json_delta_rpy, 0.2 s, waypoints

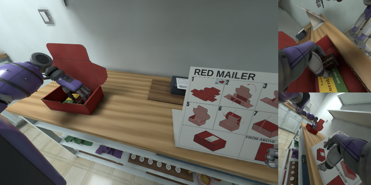R 350 -241 127, 16 47 -87, 27 83 50, 67, tips 15 6 124, 21 88 126, 4 88 125, -13 88 121. L 369 487 40, 1 -3 -100, -29 96 -3, 64, tips 14 -6 124, 21 -84 125, 4 -85 125, -13 -86 122. Base. Head 26 40. Camera 181 37 395, 69 33 -64, 43 -90 0

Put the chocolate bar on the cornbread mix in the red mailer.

{"right": {"position": {"x": 0.1, "y": -0.1, "z": -0.1}, "thumb": {"thumb_x": 0.1, "thumb_y": -0.2, "thumb_z": 0.0}, "index": {"index_x": -0.2, "index_y": -0.2, "index_z": 0.0}, "middle": {"middle_x": 0.0, "middle_y": 0.2, "middle_z": 0.0}, "ring": {"ring_x": 0.0, "ring_y": 0.2, "ring_z": 0.0}}, "left": {"position": {"x": 0.0, "y": 0.0, "z": 5.0}, "rotation": {"roll": -0.1, "pitch": 0.0, "yaw": 0.0}, "grip": 0.74, "thumb": {"thumb_x": 1.8, "thumb_y": 4.4, "thumb_z": 0.0}, "index": {"index_x": 0.0, "index_y": -3.7, "index_z": 0.0}, "middle": {"middle_x": 0.0, "middle_y": -2.5, "middle_z": 0.0}, "ring": {"ring_x": 0.0, "ring_y": -2.6, "ring_z": 0.0}}, "base": {"forward": -0.1, "left": -0.1, "turn_left": 0.0}}
